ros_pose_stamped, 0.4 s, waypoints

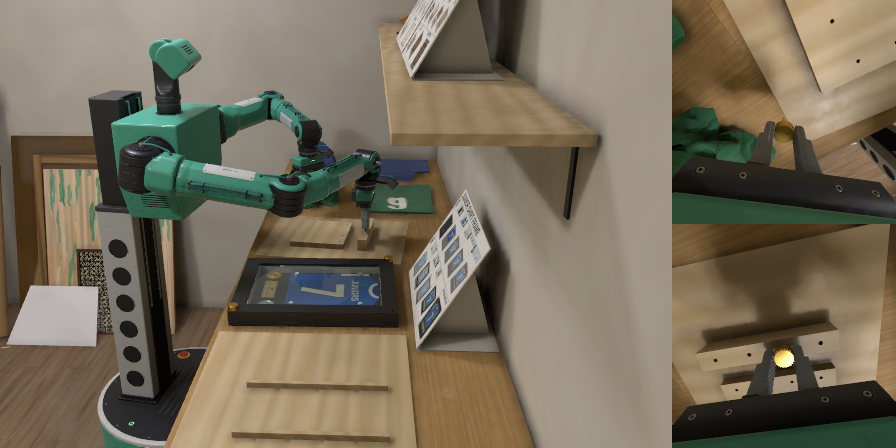R 628 150 72, 0 0 -100, 2 -100 0, 24. L 393 342 115, -1 0 -100, -58 -82 1, 24. Base. Camera 926 -1792 831, -19 91 -36, 98 20 -1
right_pose: {position: {x: 0.6277, y: 0.1504, z: 0.0720}, orientation: {x: -1.000, y: -0.010, z: 0.000, w: 0.001}}
right_gripper: {position: 0.0238}
left_pose: {position: {x: 0.3932, y: 0.3424, z: 0.1152}, orientation: {x: 0.953, y: -0.304, z: -0.003, w: 0.002}}
left_gripper: {position: 0.0238}
base: {forward: 0.0000, left: 0.0000, turn_left: 0.000}

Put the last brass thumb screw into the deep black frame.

right_pose: {position: {x: 0.6291, y: 0.1449, z: 0.1113}, orientation: {x: -1.000, y: -0.018, z: 0.002, w: 0.001}}
right_gripper: {position: 0.0000}
left_pose: {position: {x: 0.3861, y: 0.2852, z: 0.1149}, orientation: {x: 0.967, y: -0.257, z: -0.003, w: 0.003}}
left_gripper: {position: 0.0000}
base: {forward: 0.0000, left: 0.0001, turn_left: 0.000}
